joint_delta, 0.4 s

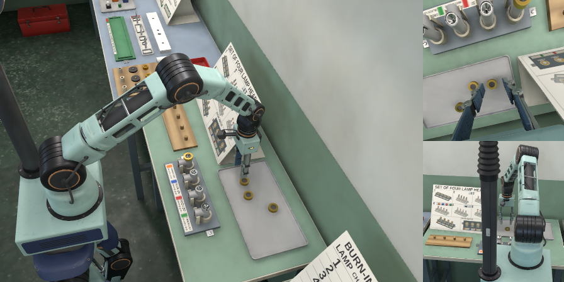R joints -4 53 15 87 -17 43 23, 569 136 86, -2 0 -100, -5 100 0, 50. Torso joints 436. Base. Camera 203 -697 1182, 20 65 -73, 97 -25 4

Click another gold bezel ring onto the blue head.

R506540493458495496484500
